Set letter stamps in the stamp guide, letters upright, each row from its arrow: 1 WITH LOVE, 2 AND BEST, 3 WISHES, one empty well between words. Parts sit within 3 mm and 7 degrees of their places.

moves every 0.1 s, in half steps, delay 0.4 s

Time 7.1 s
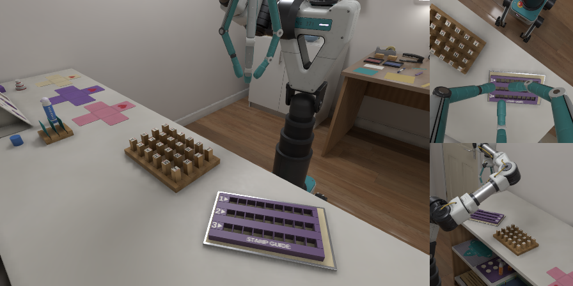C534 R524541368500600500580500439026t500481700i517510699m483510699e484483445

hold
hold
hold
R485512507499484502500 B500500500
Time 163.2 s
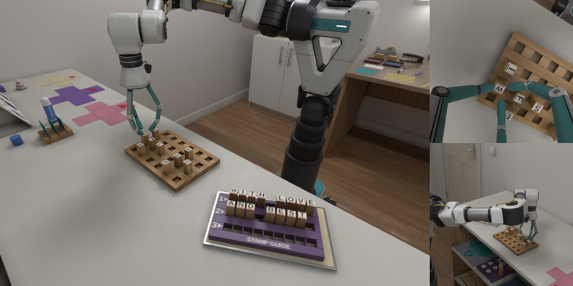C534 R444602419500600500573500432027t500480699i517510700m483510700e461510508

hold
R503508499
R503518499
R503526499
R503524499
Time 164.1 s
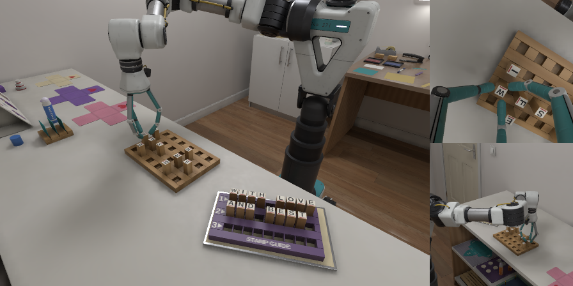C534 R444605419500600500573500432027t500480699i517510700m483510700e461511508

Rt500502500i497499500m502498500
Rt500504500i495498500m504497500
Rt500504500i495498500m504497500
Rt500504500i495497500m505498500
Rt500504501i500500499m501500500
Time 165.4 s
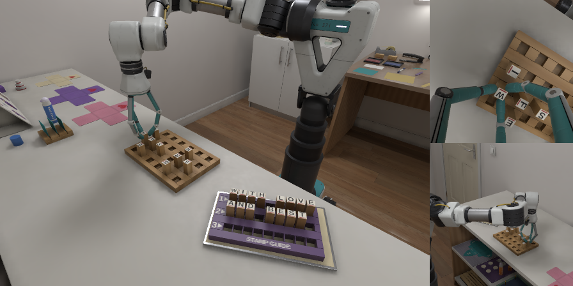C534 R444603419500600500572500431017t500485699i513507699m486507700e461511508

R563478425500560500500
R567490420500564500500e501472418
R567494418500568500500e505472415
R567496418501574498500e509470414
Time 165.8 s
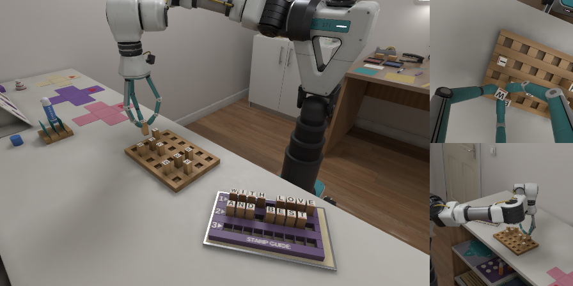C534 R448592414500600499554500416017t500485699i513507699m486507700e461507504

R567498418501576498500
R567498418498578499500i493499498
R567496418498580499500
R567496418498582499500
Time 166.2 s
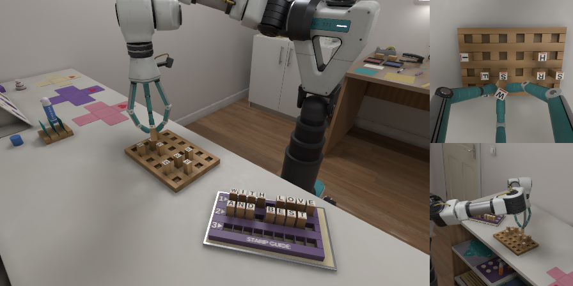C534 R459591400500600500518500402017t500485699i513507699m486507700e462501490

R567496418500582500500e527478412
R567498418500582500500e531478411
R567498418500582500500e535480413
R569498418498582499500e537486413
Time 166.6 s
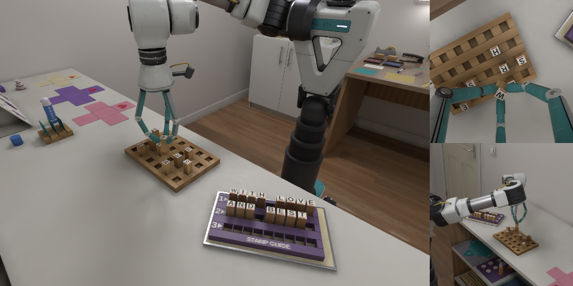C534 R470591386500600500473500404017t500485699i513508699m486507700e465498476

R567498418497582501500e541488415
R567498418499580502500e546490412
R567498420500578500500m507499498e549492415
R567498418498574499500
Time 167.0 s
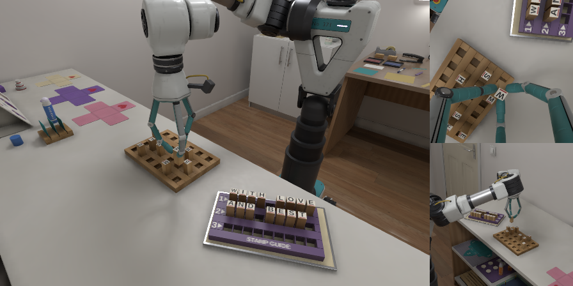C534 R480591372500600501432501427017t500485699i513508699m486507700e471494460

R567498420498570499500
R567498418498568499500
R567500418500564500500e563508418
R567504420500560500500e566510421
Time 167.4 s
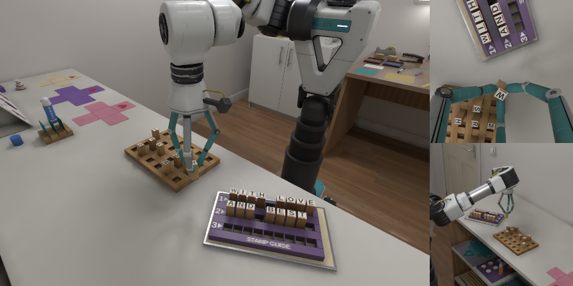C534 R491591358500600501407500464017t500485699i513508699m486507700e479492446

R561510428499552502500
R550514441497542501500
R534510463497528501500
hold
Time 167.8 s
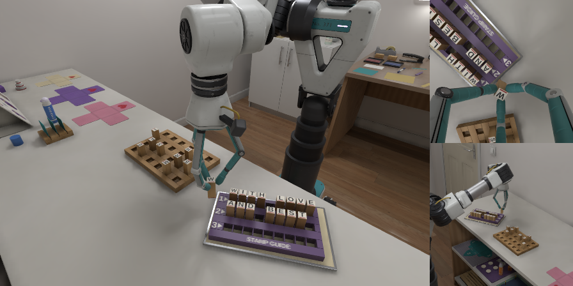C534 R502591344501600501400501502017t500486699i513508699m486507700e490492432

hold
hold
R502498501
hold
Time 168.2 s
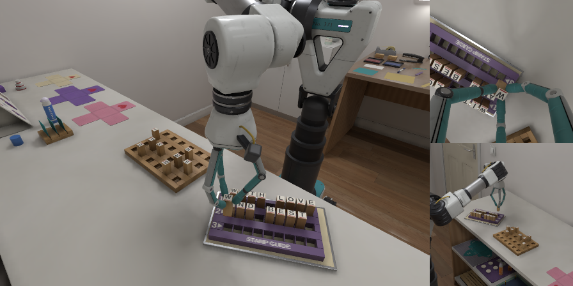C534 R508593337500600500402500521017t500486699i513508699m486507700e496494425

R504504499499498502500m508499498
R505514498500496506500
R507530498501494509500t500501500
R504542499m507498498
R502546501
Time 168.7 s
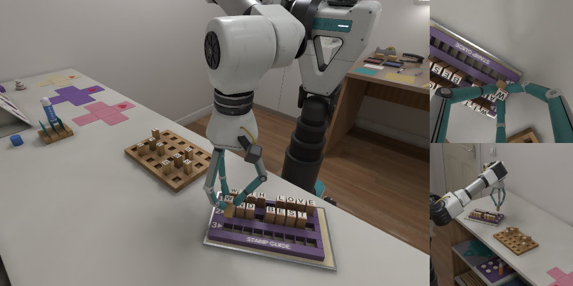C534 R508593336500600500402500521017t500486699i513508699m486507700e496494425

R502542501e503520491
R502538501
R504534501
R504526501
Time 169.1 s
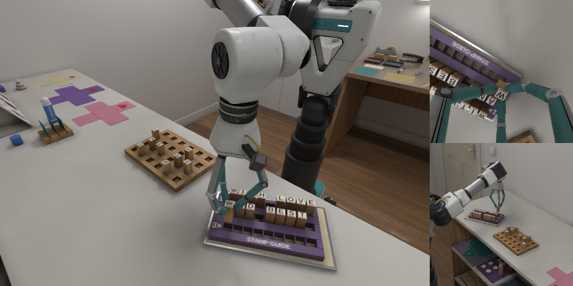C534 R508599336496600500402496519018t500485699i513508699m486508700e497497423

hold
hold
hold
R502498501
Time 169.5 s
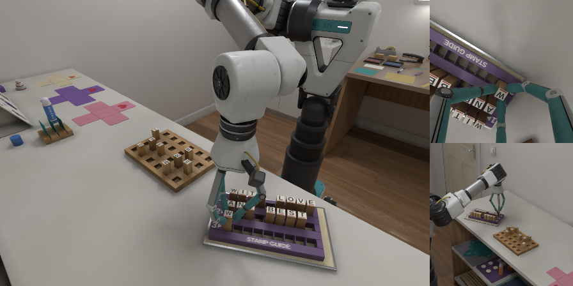C534 R508605336496600500402496519018t500485699i513508699m486508700e498499421

hold
Ri495499499m505498499
Rt500501500i498500500m502499500
Rt500499500i501500500m500501500
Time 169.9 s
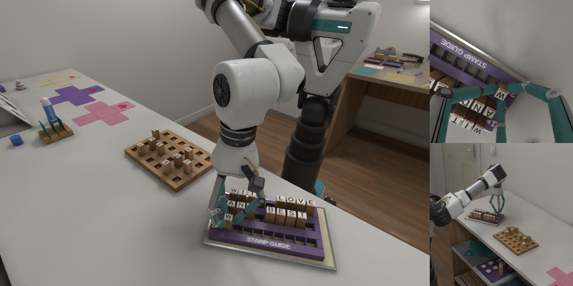C534 R508607336496600500402496519018t500485699i513508699m486507700e498500421

Rt500498500i501501500m499501500
Rt500497500i502501500m498501500
Rt500497500i502501500m498501500
Ri502501500m498501500
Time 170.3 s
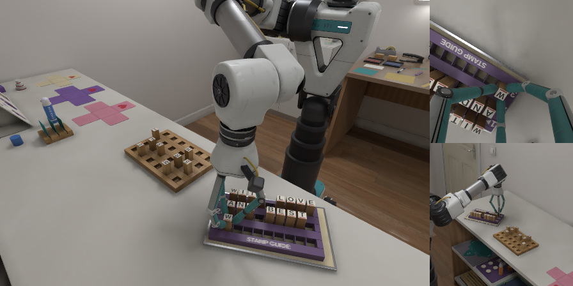C534 R508607336496600500402496519018t500485699i514508700m486507700e498500421

hold
R502494501t500499500m499501499
R502472501
R497450508
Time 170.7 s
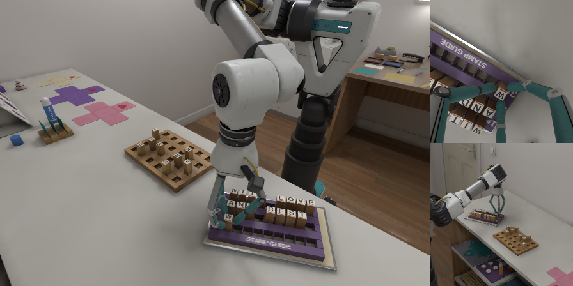C534 R508607336496600500402496519025t500482699i516509700m483509700e498500421

R480440538
R460450573e451456567
R439466600501502498500e435456589
R430484613e431462601
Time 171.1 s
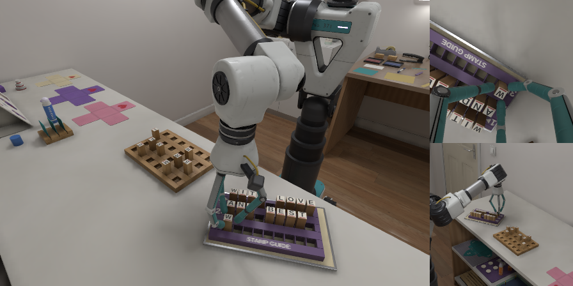C534 R508604336496600500402496519026t500481699i517510700m482510699e497498422

R428494619501502498500e432472603
R430498620501502498500e425494609
R430498620e423510617
R428498619e426520620
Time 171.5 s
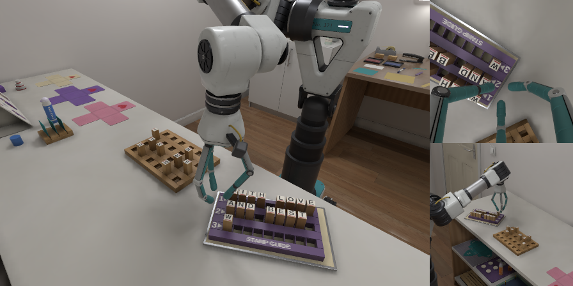C534 R499597350497600499402497519027t500481699i517510700m482510699e488490435

R428498619503502499500e429534623
R428498619e437536630
R428498619e442548634
R428498619501502498500e452550636
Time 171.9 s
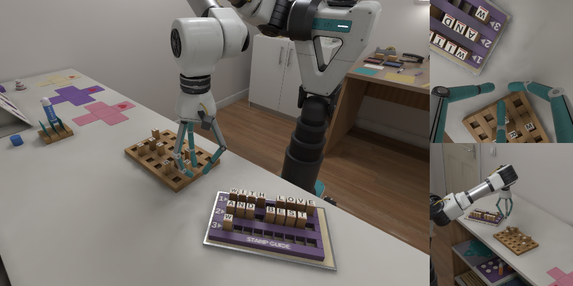C534 R487597370498600499402498520027t500481699i517510700m482510699e475489455

R428496619
R430498620e472552632
R428498619e481558633
R429500617
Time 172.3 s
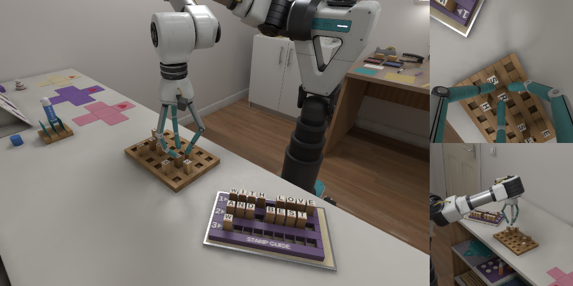C534 R476597388498600500402498521027t500481699i517510700m482510699e467494472

R432502616503502499500
R437504607
R450516586e504556584
R463526563e503548556
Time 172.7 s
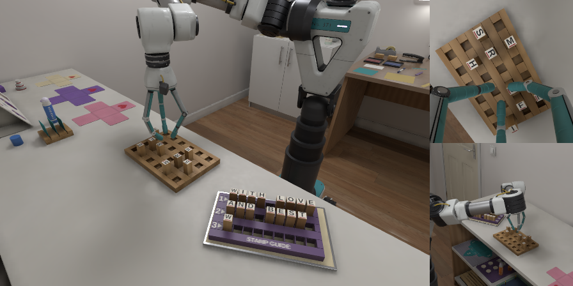C534 R462597410499600499402499522027t500481699i517510700m482510699e462505501

R481524536
Rm501500500
R501502504
hold
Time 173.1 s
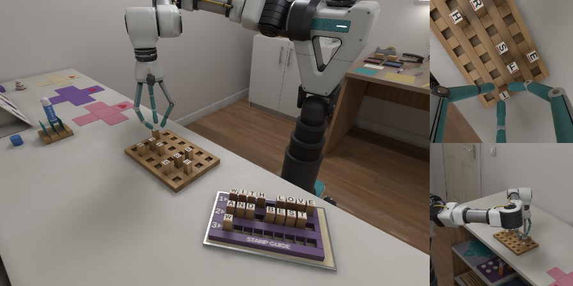C534 R452600426500600500403500522027t500481699i517510700m482510699e462513516

hold
R503508499500500500500
R503518499
R503526499
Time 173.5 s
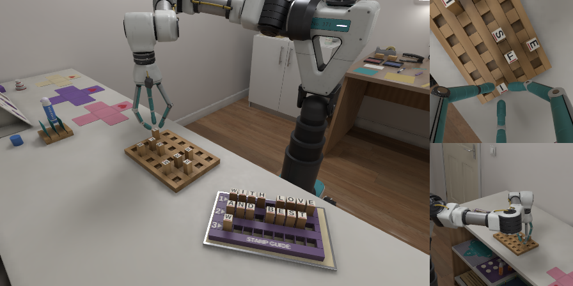C534 R451602428500600500403500522026t500481699i517510700m483510699e462515518

R502524501
R504516501
hold
hold
hold
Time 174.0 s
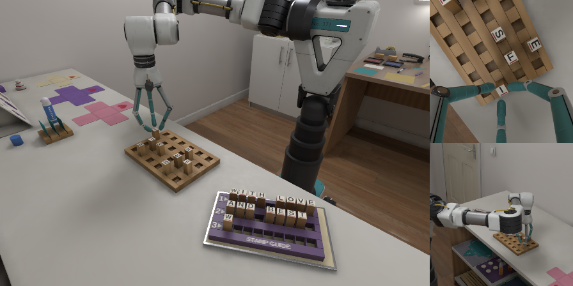C534 R451605428500600500403500522026t500481699i517510700m483510699e462516517

hold
Rt500504500i495497499m504498500
hold
Rt500504501i495497500
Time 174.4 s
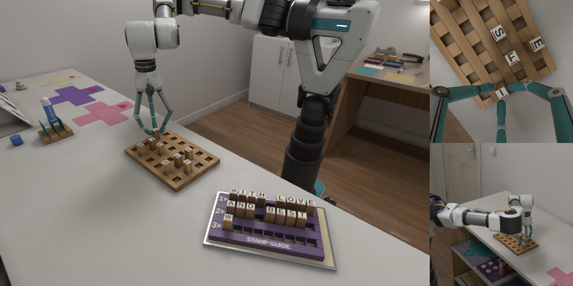C534 R451607428500600500403500522026t500481699i517510700m483510699e462516517

Rt500499500i499500500m501499500
Rt500503498i495498498m505497498
hold
R503482499500498500500t500505499i496497499m505497499
R503456499500496500500
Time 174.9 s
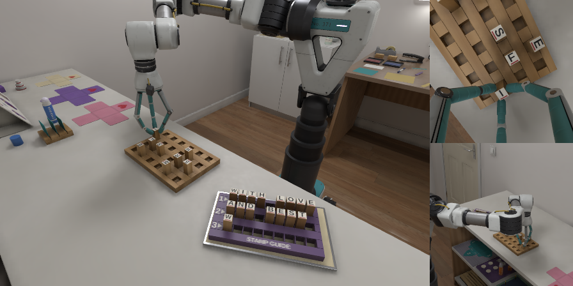C534 R451607428500600500403500522020t500484700i513507700m485509700e462516517

R508428490500488500500m505496498
R521410476500474500500e502468484
R537416449500460500500e498458459
R555442422500448500500e494456428
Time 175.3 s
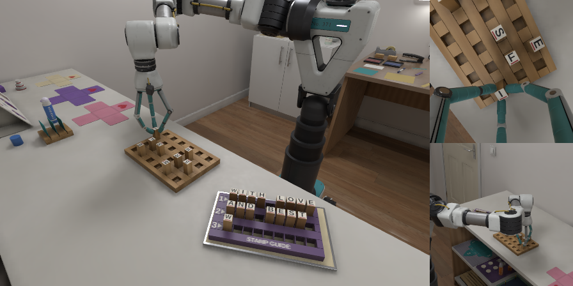C534 R451605427500600500402500521017t500484699i512507699m486508699e462516517

R569470401500442500500e492460402
R577490391500436500500e494468392
R580496388500432500500e498474387
R579498390500430500500m504495499e503480384
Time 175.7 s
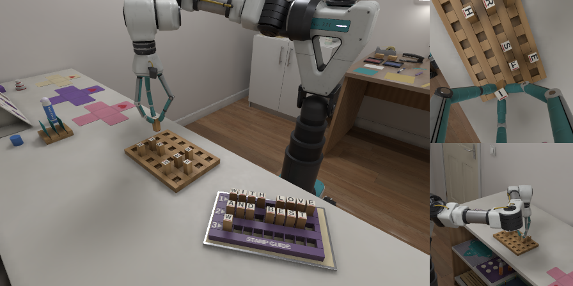C534 R456592421500600500400500502017t500484699i512507699m487508699e462510512

R579496390498426499500e507488384
R579498390498424499500e513490386
R577496389498422499500
R579496390498422499500
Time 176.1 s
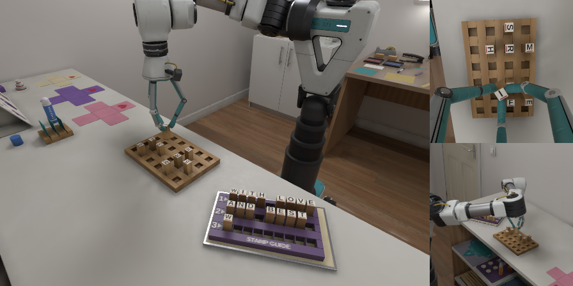C534 R468591402500600501406500465017t500484699i512507699m487508699e461504492

R579498390498422499500
R579500390500422500500e534508385
R577498389500424500500e542506388
R580496388498426499500
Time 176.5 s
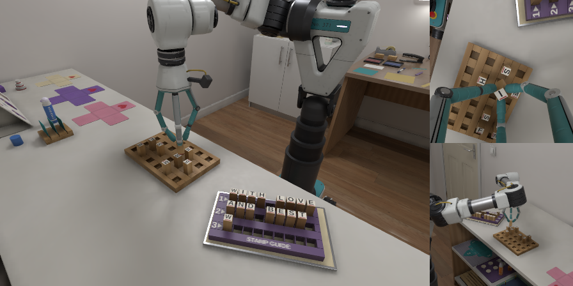C534 R480590384500600500431500428017t500484699i512507699m486508700e464502472

R580496388498428499500
R579498390498430499500
R577500391497434501500e564518395
R575504395497438501500
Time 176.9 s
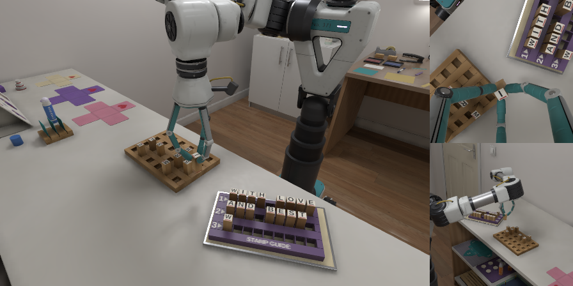C534 R493591365500600501469501405017t500484699i512507699m486508700e471503452

R567508405497446501500
R557514423498452499500
R540512446498466499500
R523508472499480502500
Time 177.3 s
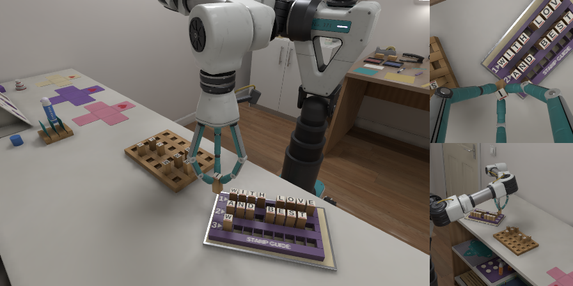C534 R506591346500600500508500400017t500484699i512507699m486508700e482506434

hold
Ri498499499m505495498
R502498501498500499500
hold
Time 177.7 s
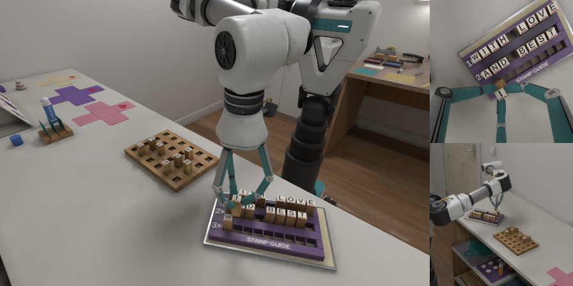C534 R513593336500600500530500404017t500484699i512507699m486508700e490510424

hold
R506508500499498504500
R508522501497496508500
R508536501
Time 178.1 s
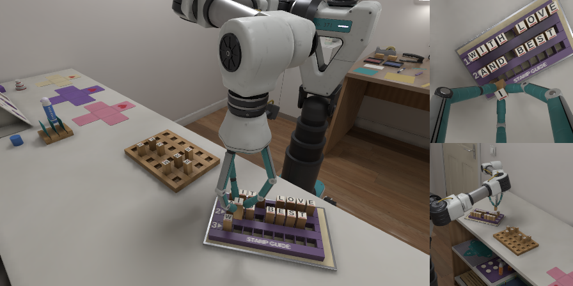C534 R513593335500600500531500405017t500484699i512507699m486508699e490510424

R506544500e502518494
R504544499
R504540501
R504536501
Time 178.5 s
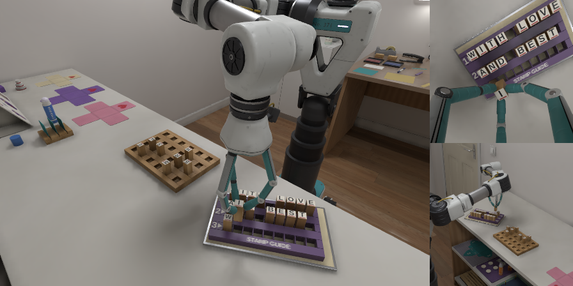C534 R514596335498600499532500405017t500484699i512507699m486508699e490511424

R502532501
R502522501
hold
hold
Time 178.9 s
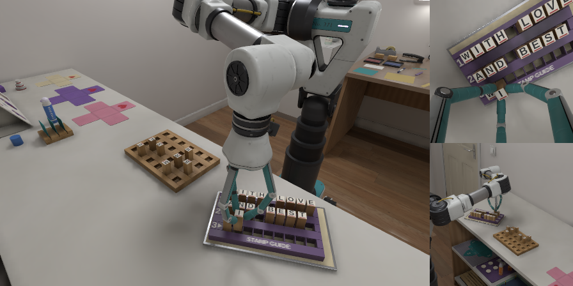C534 R514604335497600499532500405017t500484699i512507699m486508699e490514423

hold
R502498501i499497499
hold
Rt500502500i499499500m502498499
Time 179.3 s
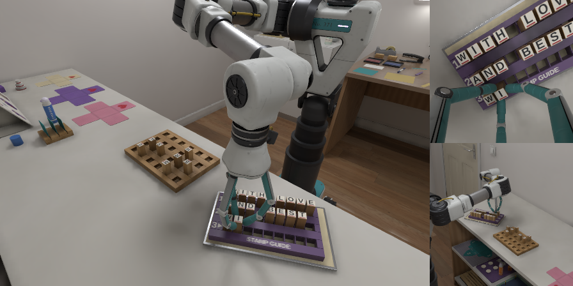C534 R514607335497600498532499405017t500484699i512507699m486508699e490516423

Rt500501500i499501500m499500500
Rt500499500i500501500
Rt500498500i501501500m499501500
Rt500498500i503501500m498501500
Rt500498500i503502500
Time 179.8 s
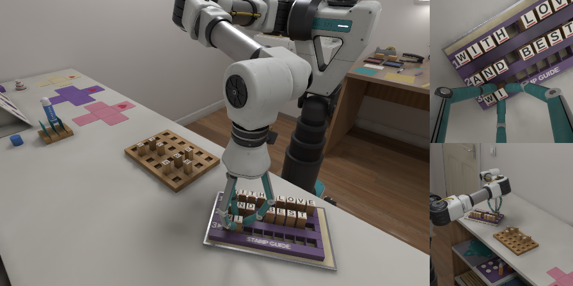C534 R514607335497600498532499405018t500484700i513506699m486508699e490516423

Ri503502500m498501500
hold
R502484501
R501462503i501500500
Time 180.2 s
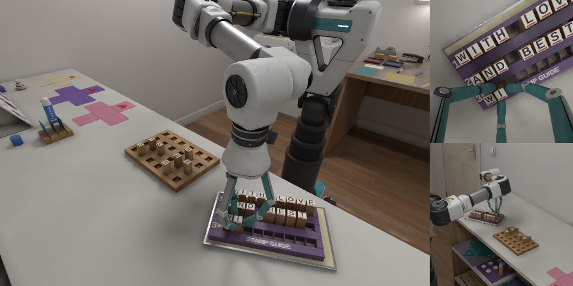C534 R514607335497600498532499405023t500482700i514508699m484509700e490516423

R491446520500494500500
R471444551500488500500e460468547
R450456582502480501500e440466574
R437474601503474499500e426480595
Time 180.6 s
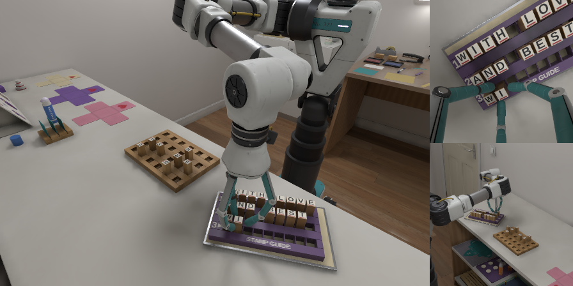C534 R514606335497600498532499405026t500480700i516510699m483510700e490515423

R432488609503470499500e426490601
R428496613503468499500e428500608
R428498613503466499500e436498609
R430498613503466499500
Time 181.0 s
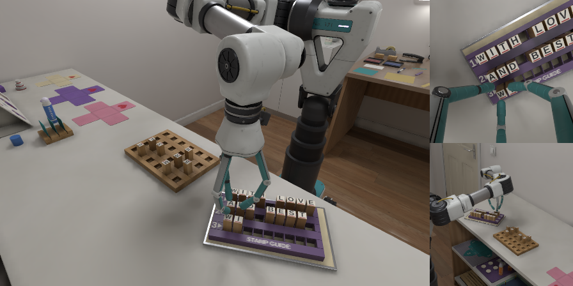C534 R508598344497600498539499408027t500480700i517509699m483510700e481510434

R434500610503466497500
R435502606503468499500
R444512593503472499500
R458524570503478499500
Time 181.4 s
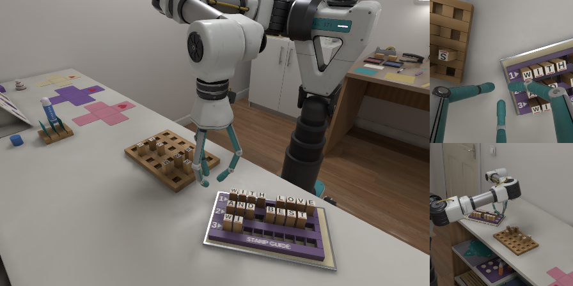C534 R496597362498600498556499417027t500480700i517509699m483510700e469509453

R474526544503484499500
R488518521
hold
hold
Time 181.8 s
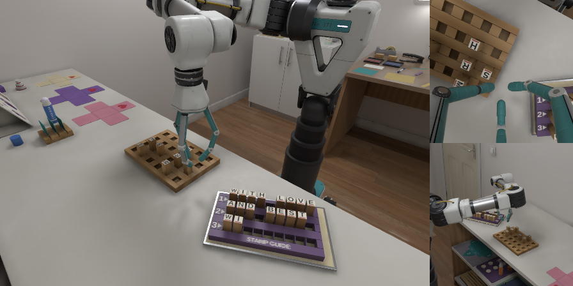C534 R485598379500600499570499428027t500480700i517509699m483510700e463512470

hold
R502508501e501500498
R501520503502502501500
R502526501
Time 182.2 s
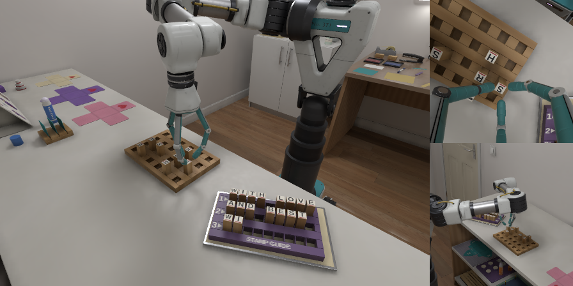C534 R482602383500600500574499432027t500480700i517509699m483510700e462513472

R504526501
hold
R504506501
hold
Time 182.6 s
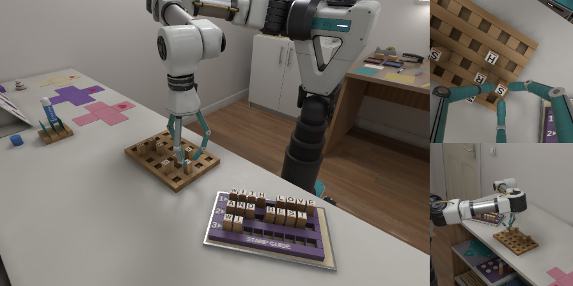C534 R482604384500600500573500432027t500480700i517509699m483510700e462514471

hold
Rt500505500i496498500m505497500
R502498501
Rt500505500i496498500m505497500
Rt500505500i499500500m501500500
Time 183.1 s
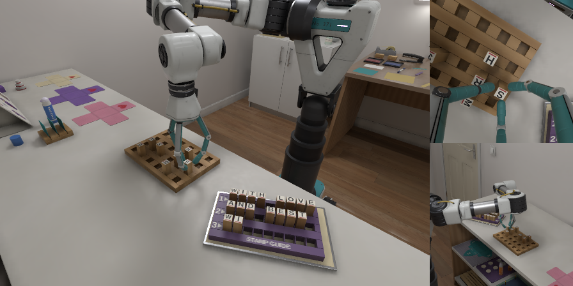C534 R482607384500600500573500432027t500480700i517509699m483510700e462515471

Rt500504499i495497498m506497498
Rt500503498i493496497m507496497
R504486501t500503498i491496497m509495497
R504462501499502502500t500504499i492497498m508497498
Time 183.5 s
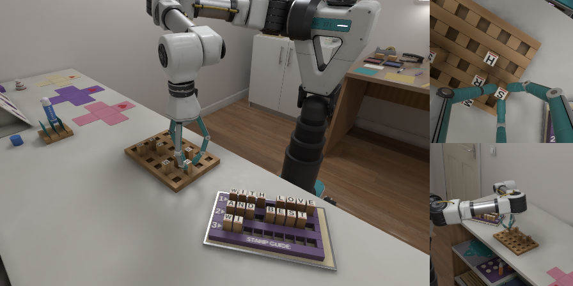C534 R482607384500600500573500432018t500486700i515508700m486508700e462515471

R503440499499512502500
R504432499500528500500i493498499
R509434493500542500500e506466500
R517444483500552500500
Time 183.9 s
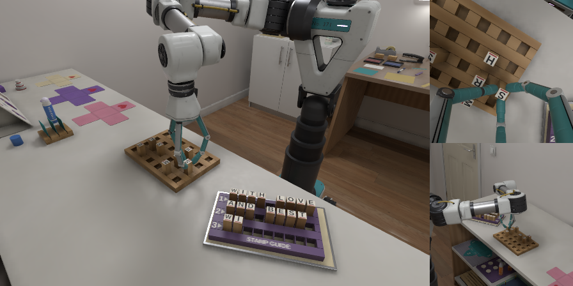C534 R482606384500600500573500432016t500487699i514507699m487507700e462515471

R524454468500558500500
R534470459500562500500
R536482451500566500500
R539490450500570500500e519486447
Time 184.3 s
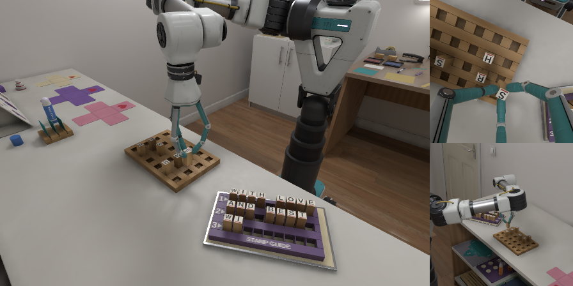C534 R483596383500600500561500421016t500488699i514508700m487507700e462510472

R541494451500574500500e521486446
R541496451498576499500t500502499i492498497m508498497e521486448
R541498449498578499500e523490447
R539496450498580499500e524490449
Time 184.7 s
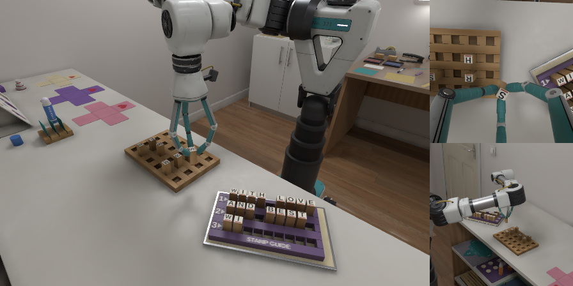C534 R488591375500600500523500403016t500488699i514508700m487507700e466506463

R539498450500582500500e528492446
R541498449500584500500e529494447
R541498449500584500500e532494446
R541498449498582499500e533490450
